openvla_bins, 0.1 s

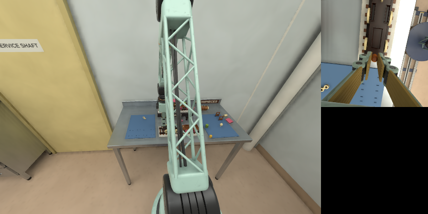R 28 144 970, 2 82 57, 4 57 -82, 17. Base. Camera 1691, 0 -82 -57

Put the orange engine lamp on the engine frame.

127 130 129 128 128 128 16 128 128 128
